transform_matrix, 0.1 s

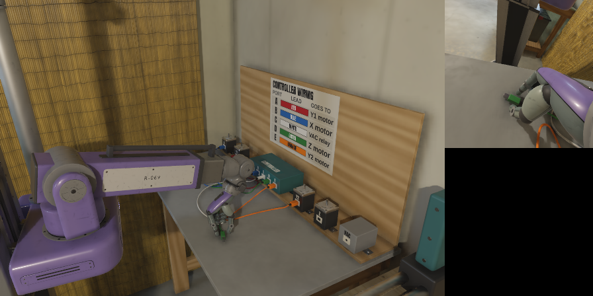R 463 81 23, 8 -33 -94, -96 24 -16, 10, tips 14 27 122, 15 68 123, 6 36 86, -9 31 78, -18 32 70. Base. Camera 195 -793 716, 28 88 -39, 95 -32 -4
matrix: -0.278 -0.957 0.081 0.463 -0.915 0.238 -0.325 0.081 0.292 -0.164 -0.942 0.023; gripper: 0.010; thumb: 0.014 0.027 0.122; index: 0.015 0.068 0.123; middle: 0.006 0.036 0.086; ring: -0.009 0.031 0.078; little: -0.018 0.032 0.070
base: 0.000 0.000 0.000

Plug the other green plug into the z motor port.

matrix: -0.278 -0.957 0.081 0.463 -0.915 0.238 -0.324 0.081 0.291 -0.165 -0.942 0.017; middle: 0.007 0.036 0.087; little: -0.018 0.033 0.071
